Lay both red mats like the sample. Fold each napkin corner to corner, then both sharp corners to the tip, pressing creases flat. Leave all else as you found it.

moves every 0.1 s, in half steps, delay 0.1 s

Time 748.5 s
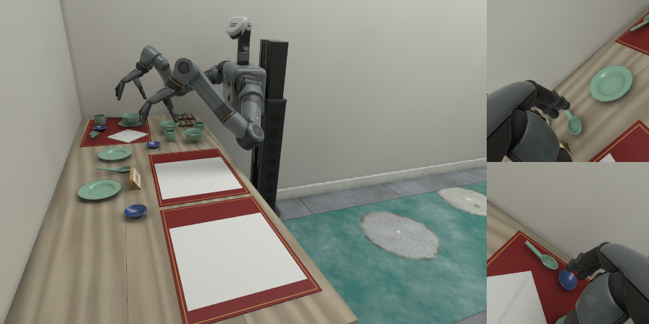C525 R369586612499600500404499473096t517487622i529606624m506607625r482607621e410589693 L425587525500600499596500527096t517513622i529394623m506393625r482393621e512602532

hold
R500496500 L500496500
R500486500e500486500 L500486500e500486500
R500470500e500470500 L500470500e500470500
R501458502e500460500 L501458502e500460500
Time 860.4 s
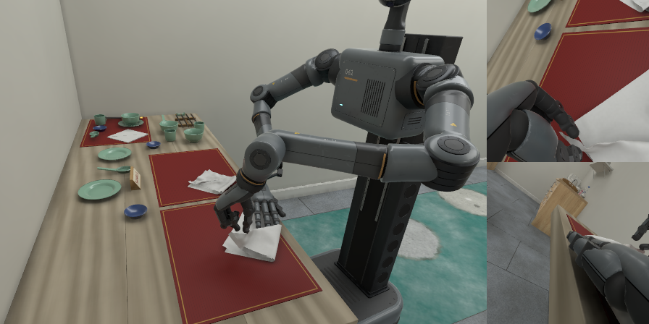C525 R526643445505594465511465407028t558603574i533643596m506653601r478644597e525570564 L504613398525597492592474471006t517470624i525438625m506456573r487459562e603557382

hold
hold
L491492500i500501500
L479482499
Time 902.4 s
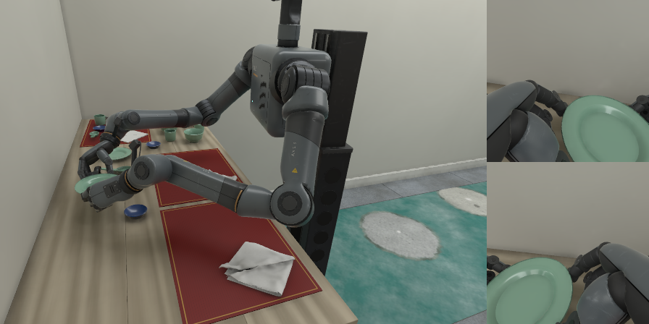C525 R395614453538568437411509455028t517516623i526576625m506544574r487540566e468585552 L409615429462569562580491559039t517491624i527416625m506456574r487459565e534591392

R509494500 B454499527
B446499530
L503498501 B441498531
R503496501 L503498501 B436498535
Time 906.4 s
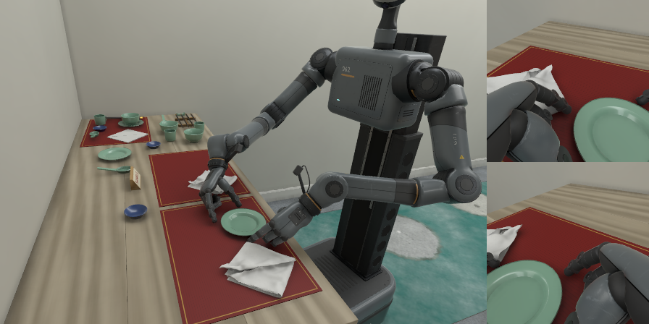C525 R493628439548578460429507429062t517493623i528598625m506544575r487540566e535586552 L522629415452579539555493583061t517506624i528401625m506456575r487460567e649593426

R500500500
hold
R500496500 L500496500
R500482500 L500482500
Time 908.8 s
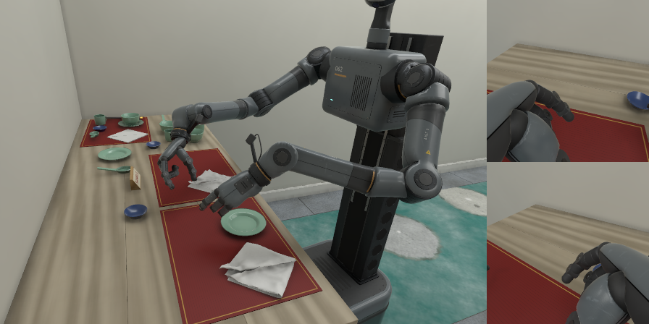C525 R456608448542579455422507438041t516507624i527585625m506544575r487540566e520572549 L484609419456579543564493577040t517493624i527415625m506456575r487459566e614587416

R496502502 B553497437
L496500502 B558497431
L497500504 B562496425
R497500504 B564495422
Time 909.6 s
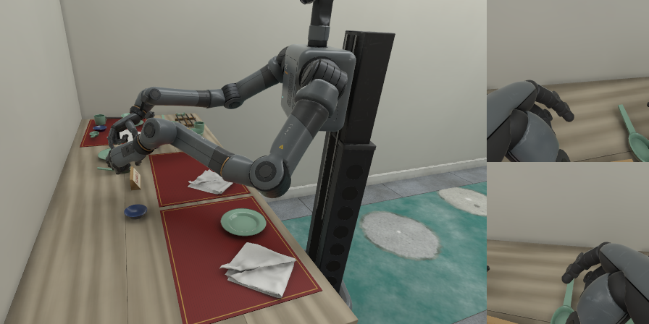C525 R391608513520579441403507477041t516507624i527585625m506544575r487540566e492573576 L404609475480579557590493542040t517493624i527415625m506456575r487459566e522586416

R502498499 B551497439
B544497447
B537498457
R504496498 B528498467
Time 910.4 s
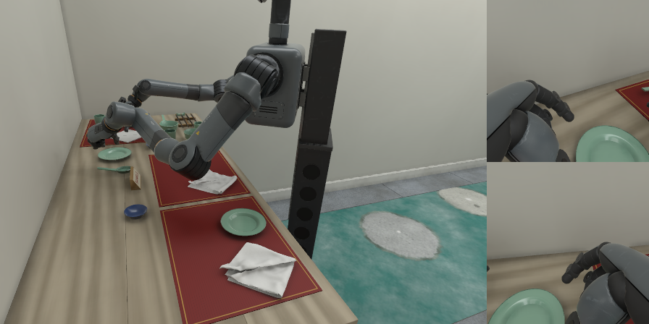C525 R369608557506579438400507500041t516507624i527585625m506544575r487540566e481573598 L372609517493580560598493520040t517493624i527415625m506456575r487459566e469586435

R502498499500500500500 L502498499
R500500500
hold
hold
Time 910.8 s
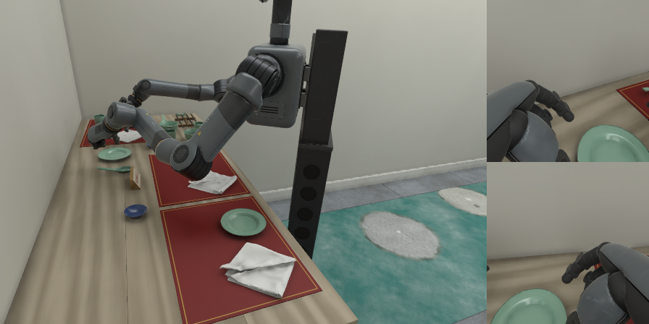C525 R369608556506579438400507500041t516507624i527585625m506544575r487540566e481572597 L373609516493579560598493520040t517493624i527415625m506456575r487459566e470586435

hold
hold
hold
R501512502 L499512503 B500500500
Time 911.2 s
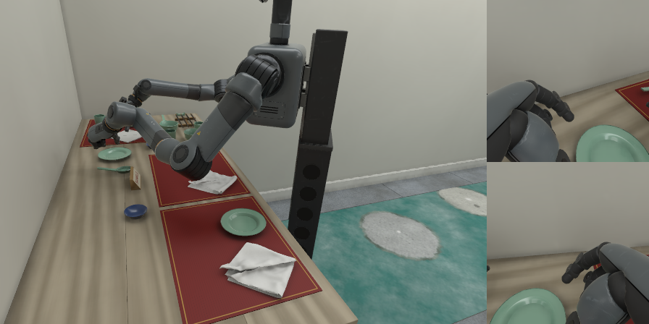C525 R369608557505579438400507500041t516507624i527585625m506544575r487540566e481572598 L373609517493579560598493520040t517493624i527415625m506456575r487459566e469586435

R499526503 L499526503
R500548504 L500548504
R500566504 L500568504
R500576504500502500500 L499576503
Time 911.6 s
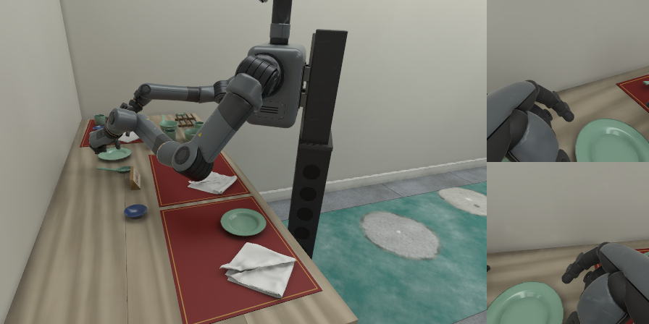C525 R369615557506579438400507500041t516507624i527585625m506544575r487540566e481573596 L373617518493579560598493520040t517493624i527415625m506456575r487459566e470588436

R499572503 L499572503
R500554500 L500554500
R502532499 L502534499
R503516501 L502516499
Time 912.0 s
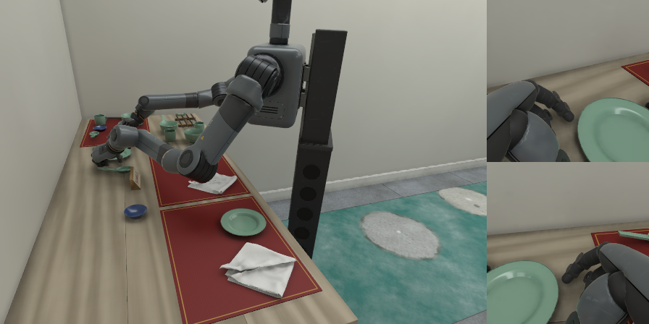C525 R369629558505578438400507500041t516507624i527585625m506544575r487540566e480575591 L372630518493579560598493520040t517493624i527415625m506456575r487459566e473591440

R502508499 L502508499500500500500t499501500
Lt499497500i500504500m500500499r500500499
R499508498t499499499 Lt499493499i499508499m500500497r500500497
L501508502t499490499i499510499
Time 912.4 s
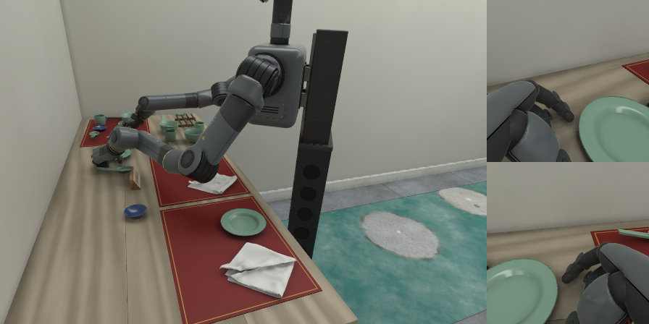C525 R369629558505578438400507501041t517507624i527585625m506544575r487540566e479574590 L373630518493579561598493520040t518493624i527416625m506456574r487459566e473591440

R501504493t499499500i500499500 L499504507t499490499m500500497r500500497
R502502486t499504500i499495500m500500499r500500499 L496502511t499495500i500501500m500500497r500500497
R500500482t500506501i500494500m500500497r500500497 L497500515500500500500t499502500i501494500m500500503r500500503
R502500481t499501500i500502500m500500501r500500501 L498500519t498508500i501490500
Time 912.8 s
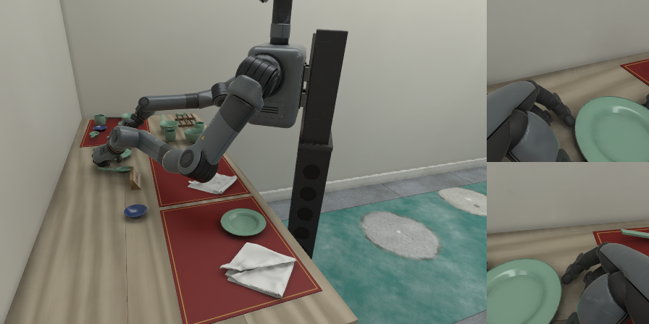C525 R369629556505578438400507501039t517507623i527582625m506544574r487540566e479575590 L372630520494579561598493520029t518486623i526424625m506456570r487459562e473592441

R501500484497500499500m500500501r500500501 L499500516503500501500t498510500i501491500
Rt500497500r500500502 Lt499509500i501493500r500500502
Ri500502500
hold
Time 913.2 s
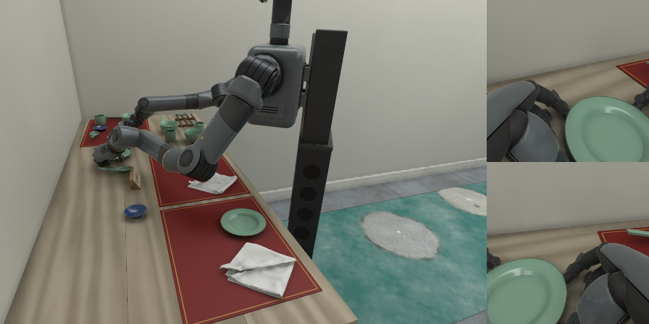C525 R369629554506578437400508501040t516508624i527585625m506544575r487540567e479575590 L372630522494578562598493519043t516495623i527413625m506456575r487459567e472592443

R500500500 L500500500
R502498499498500501500 L501498502t501496500i500504500
R502496495496500500500t500504500i499495500m500500499r500500499 L501496506503500501500t500491500i499509500m500500498r500500498
R502492490491500500500t500509500i499491500m500500497r500500497 L500490509510500502500t501487500i499512500m500500497r500500497
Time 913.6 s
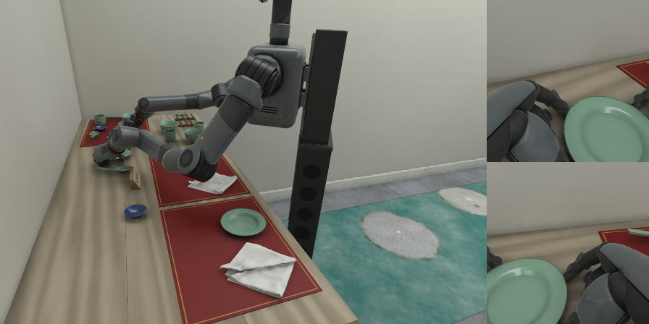C525 R369629554506577437400508500042t517507624i527586625m506544575r487540567e480575590 L372630522494578562598493519044t516495623i527414625m506456575r487460567e473592443

R502486490487500500500t501511500i499489500 L499486507514500502500
R500484491484500499500m500500497r500500497 L501486506516500501500m500500497r500500497
R499486494484500499500t501503500i500497500m500500497r500500497 L501488506516500501500m500500497r500500497
R500490496488500499500t501503499i500498499m500500497r500500497 L500492504512500501500t501498500m500500497
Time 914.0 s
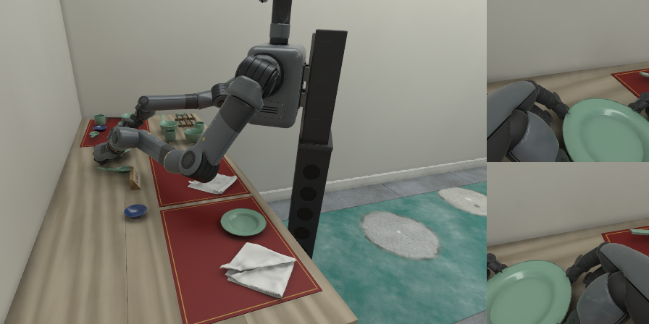C525 R369626552506571429400508500028t516516624i526577625m506544571r487541563e480575589 L372628523493571570598492519030t516485623i526422625m506456571r487459563e474593443

Ri500497499m500500497r500500497 Lt501499500i500502500m500500497r500499498
Rr500501498 Lt501500500i500501500m500500499
Rt501501500i500498500m500499500r500501500 Lt501500500m500500501r500500501
Ri500499501m500500502r500500502 Lt501500500i500500501m500500503
R503492496t501500501i500500501m500500503r500499503 L502490504t501500500m500500503r500501503
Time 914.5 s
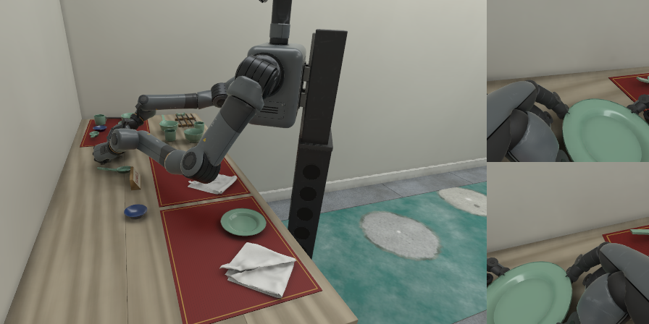C525 R369626552506568427400509500027t516516623i526576624m506544568r487541560e479575589 L372627524492569572598491519031t516487623i526421625m506456569r487459561e475593442

R504480498500500500500m500500503r500499503 L502478504500502500500m500500503
R514472502500508500500 L505468506500510500500t501500500i500501499r500500502
R532466506500518500500t501501500m500500502r500500502 L512464510500520500500m500500502
R548472507500526500500 L515470512500528500500r500500501
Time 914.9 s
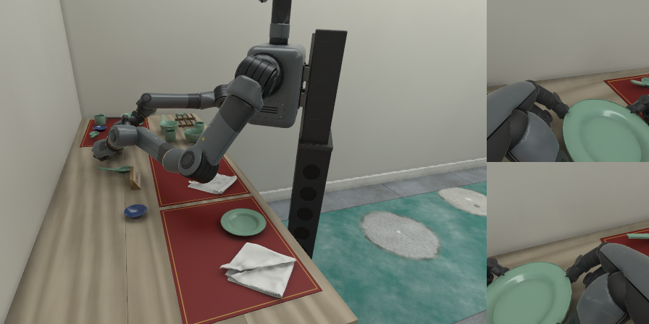C525 R371621553503568427400509504029t516515624i526577625m506543572r487540564e482577592 L373623524496569573599491514032t516487623i527420625m506456572r487460564e474592441

R554484504500530500500t501501500 L518482513500532500500r500500501
R555494501500532500500m500500501r500500501 L518492513498532501500
R555498501500532500500 L516496514500532500500
R553498502498530501500 L517498516500532500500
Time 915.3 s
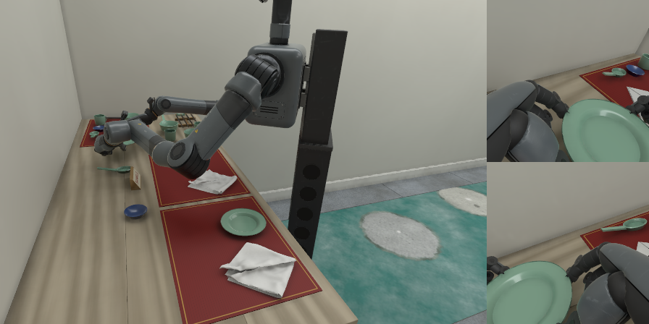C525 R382618555486568428404509526029t516515624i526577625m506544573r487540565e500589599 L377620527512569572599491492032t516487623i527421625m506456573r487459565e468585435

R552500501498530501500 L517498516500532500500t501500500
R553500498500532500500 L518500518500532500500m500500501
R551500499500532500500 L519500520500532500500
R551498499500532500500 L521498519500532500500r500500501e471476515
